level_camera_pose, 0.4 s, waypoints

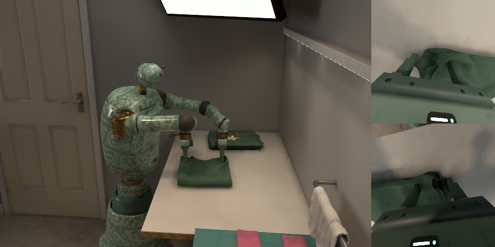R -10 862 1852, -1 99 -12, 4 12 99, 67. L 202 862 1852, 0 99 -13, -5 -13 -99, 77. Base. Camera 1708, 0 33 94, 100 1 0
R497716713499599488504512599067 L550715713500599487495487401077 B500500500

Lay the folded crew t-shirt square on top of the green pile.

R497717713500599484504516599067 L550717713500599486495486401077
